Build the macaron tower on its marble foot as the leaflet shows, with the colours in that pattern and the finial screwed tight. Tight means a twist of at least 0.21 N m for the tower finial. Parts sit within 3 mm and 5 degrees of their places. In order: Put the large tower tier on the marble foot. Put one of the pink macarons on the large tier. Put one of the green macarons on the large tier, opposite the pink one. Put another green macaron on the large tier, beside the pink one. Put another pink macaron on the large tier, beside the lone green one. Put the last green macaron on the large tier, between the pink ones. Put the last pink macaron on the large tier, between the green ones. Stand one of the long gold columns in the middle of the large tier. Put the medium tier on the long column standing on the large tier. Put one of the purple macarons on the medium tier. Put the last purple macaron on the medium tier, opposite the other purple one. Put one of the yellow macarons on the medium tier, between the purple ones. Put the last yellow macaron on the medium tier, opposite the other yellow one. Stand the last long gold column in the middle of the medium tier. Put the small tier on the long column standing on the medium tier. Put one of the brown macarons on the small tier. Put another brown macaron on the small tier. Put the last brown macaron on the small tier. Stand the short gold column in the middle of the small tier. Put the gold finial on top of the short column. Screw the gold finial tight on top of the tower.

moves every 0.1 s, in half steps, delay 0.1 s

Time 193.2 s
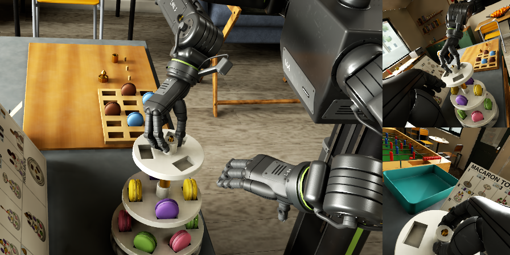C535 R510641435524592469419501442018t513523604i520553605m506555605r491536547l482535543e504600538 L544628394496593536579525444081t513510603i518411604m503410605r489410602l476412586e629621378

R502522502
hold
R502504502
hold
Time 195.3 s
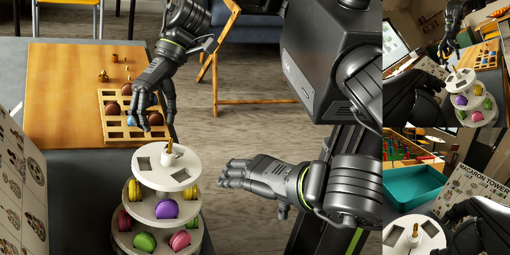C535 R503635444523592468418501443040t512513605i520566606m506566606r492534554l482533549e504597548 L544628394496593536579525444081t513510603i518411604m503410605r489410602l476412586e629621378

Rl500500501
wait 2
Rt500499500i499501500m500499499
Rt500495501i498507501m499491496
Rt500486500i496515500m498478483
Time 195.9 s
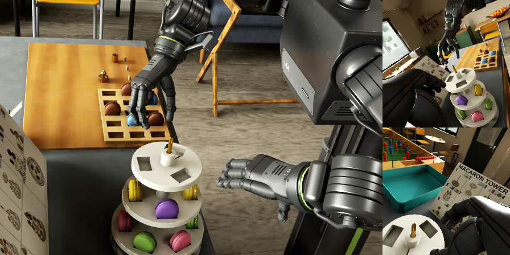C535 R503634445524592468418502443041t512513605i520566606m506565605r492534555l482533550e504597548 L544628394496593536579525444081t513510603i518411604m503410605r489410602l476412586e629621378

Rt500480499i495520498m499473467
Rt501482498i495516497m501482467
Rm501492477
Rm501498488
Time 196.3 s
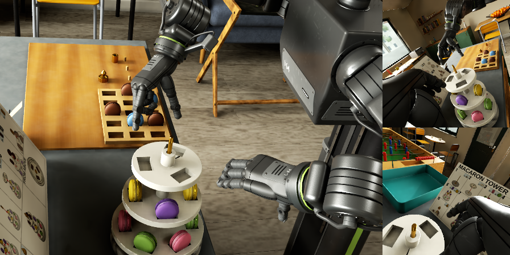C535 R503634445524592468418502443058t513492604i514587604m505538571r492534555l482533550e504597548 L544628394496593536579525444081t513510603i518411604m503410605r489410602l476412586e629621378

Ri499501500m500499494
hold
hold
R501488518500488500500t500505501i500489502
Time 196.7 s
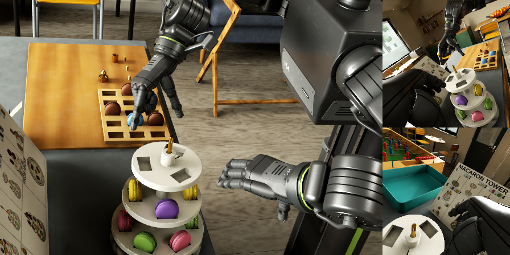C535 R503634445524592468418502443060t513490603i513589604m505536563r492534555l482533550e504597548 L544628394496593536579525444081t513510603i518411604m503410605r489410602l476412586e629621378

R502482540502474500500t500510501i500488502
R501500580504456500500t500512501i500490501
R501530616506442500500t500512500i500490500
R502560640506436500500t500511500i500490500
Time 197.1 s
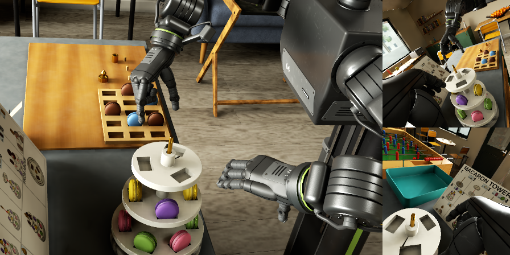C535 R503634452528592474427502432044t513500605i513577606m505536563r492534555l482533550e504597554 L544628394496593536579525444081t513510603i518411604m503410605r489410602l476412586e629621378

R501576652508436500500t500502500i500499500e524554630
R503584654508440504500t500507500i500494500m500500498r500500499l500500499e535550624
R503586656508442508500t500503500i500497500m500500499r500499500l500500501
R505588657507444512500t500503500i500497500
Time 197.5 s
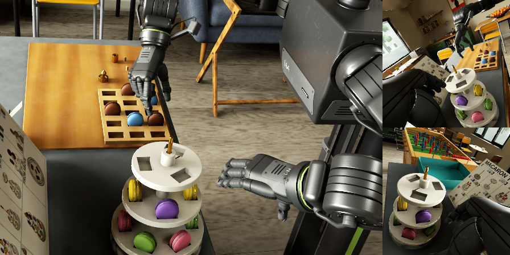C535 R503645476532594488454504411032t513508605i513570606m505537562r492534555l482533549e507605575 L544628394496593536579525444081t513510603i518411604m503410605r489410602l476412586e629621378

R507588657507444514500t500501500i500498500m500500501l500500501
R507588659505446518500t500507499i500492499m500500499r500500499l501500499
R507588659503448522500t500501500i500498500m500500501r500500501l501500500e576528601
R507590659500448526500i500502500r500500501
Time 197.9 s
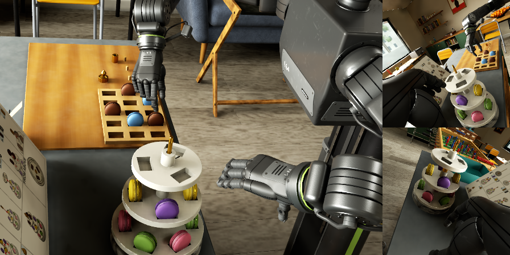C535 R503659501526597499482504402024t513513604i513564605m505536562r492534555l482533550e516613593 L544628394496593536579525444081t513510603i518411604m503410605r489410602l476412586e629621378

R507590655498450530500m500500501r500500501
R508590641494452532500
R507586621494458530500
R505576586495466524500
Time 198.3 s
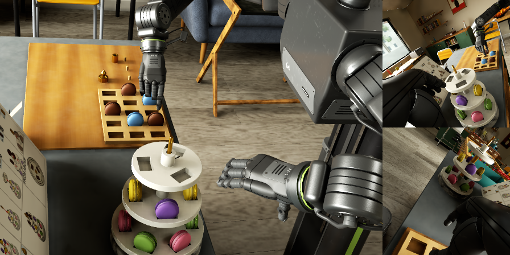C535 R503674524509600501508500400028t513511605i513567606m505536563r492533556l482533550e530616608 L544628394496593536579525444081t513510603i518411604m503410605r489410602l476412586e629621378

R505562554497474516500
R502540526
R501520512500492504500
R502506504
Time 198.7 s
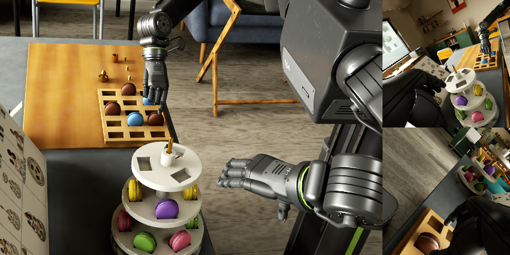C535 R503683533501600500522500402028t513511605i513567606m505536563r492533556l482533550e537618613 L544628394496593536579525444081t513510603i518411604m503410605r489410602l476412586e629621378

hold
hold
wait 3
R502500498
hold
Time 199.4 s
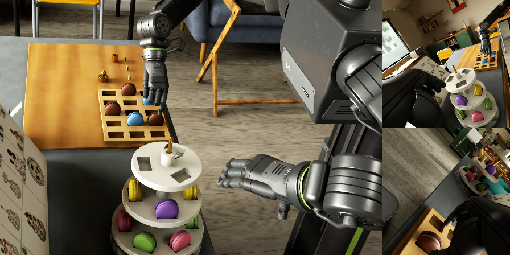C535 R503684533500600500523500403028t513511605i513567606m505536563r492533556l482533550e537618613 L544628394496593536579525444081t513510603i518411604m503410605r489410602l476412586e629621378

R502500498
hold
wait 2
R500518498t500506500i500495500
R500536496
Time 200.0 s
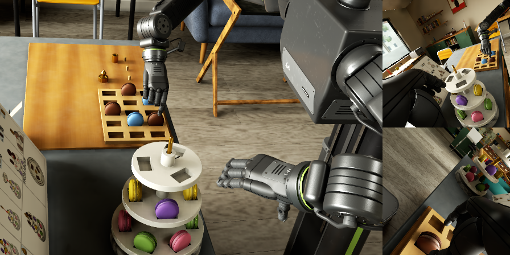C535 R503684533500600500523500403028t513511605i513567606m505536563r492533556l482533550e536619613 L544628394496593536579525444081t513510603i518411604m503410605r489410602l476412586e629621378

R502544496i500495500
R502538498t500505500i500494500
R502522498t500505500i500494500
Ri500494500
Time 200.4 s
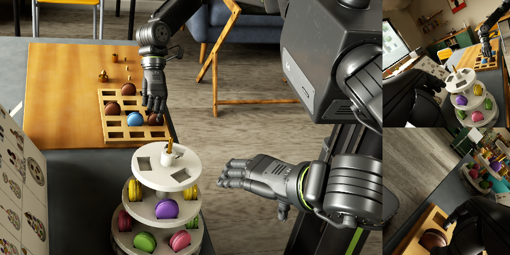C535 R503690532500600500523500403019t513517605i513562606m505536563r492533556l482533550e535621611 L544628394496593536579525444081t513510603i518411604m503410605r489410602l476412586e629621378

Rt500505500i500494500
Rt500505500i500494500
R502500500t500503500i500493500
R502496500t500504499i500495499
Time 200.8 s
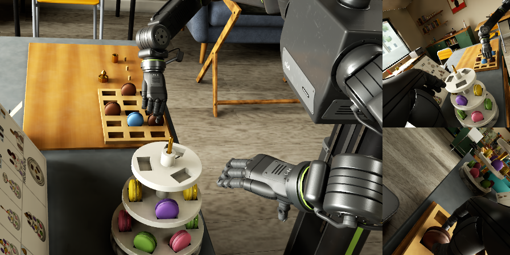C535 R503691532500600500523500403012t513521605i513556606m505536563r492533556l482533550e535622611 L544628394496593536579525444081t513510603i518411604m503410605r489410602l476412586e629621378

R502478500t500509497i501492497m500500498r500500498l500500498
R504456496500498502500m500500497e500476506
R514426475498488504500t500512497i501490497r500500497
R527404447498476506500t501510498m500500497l500500498
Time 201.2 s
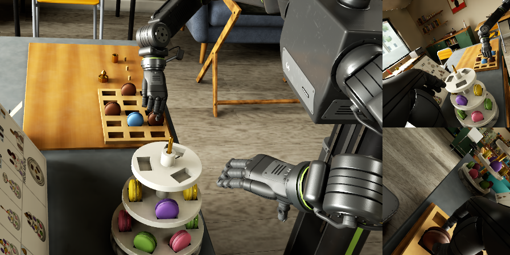C535 R503688532500600500523500403011t513522604i513554606m505537561r492533554l482533549e535621611 L544628394496593536579525444081t513510603i518411604m503410605r489410602l476412586e629621378

R541396414496468506500m500500497r500500498
R548396391496464506500
R549402375496466506500m500500497r500500498l501500498
R550406365496466506500e411486407
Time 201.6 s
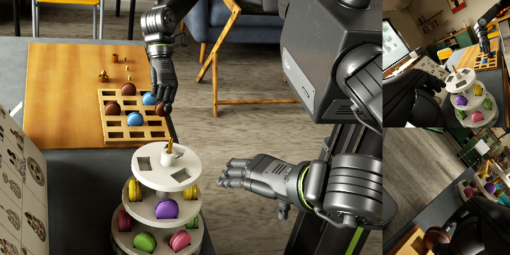C535 R508673520497600498537499407011t513522605i513554606m505537558r492533552l482533547e530617608 L544628394496593536579525444081t513510603i518411604m503410605r489410602l476412586e629621378

R546410358494470506500e410482393
R544416356494472506500m500501498r500501498l500501498e413478379
R541420352492476506500e420472363
R537422350492478508500
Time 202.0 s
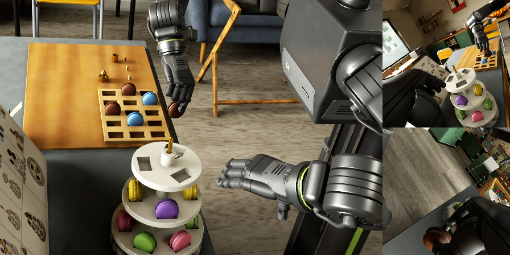C535 R515658498494600495552499415011t513522605i513554606m505537555r492533550l483533545e516615592 L544628394496593536579525444081t513510603i518411604m503410605r489410602l476412586e629621378

R531424348489480509500
R527428345489482509500
R521432343487486511500r500501499l500501499
R515436341485488513500e483464347
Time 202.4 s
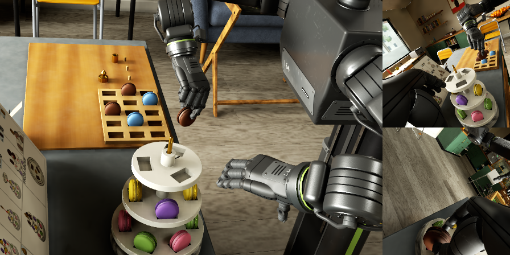C535 R520646473491599490562498422011t513522605i513554606m505538554r492534549l482534544e505610568 L544628394496593536579525444081t513510603i518411604m503410605r489410602l476412586e629621378

R509444340483492517500e497464350
R501452340483494519500e508468356
R495468351481496521500e515482373
R490486369481496521500e520494391 Le500504500
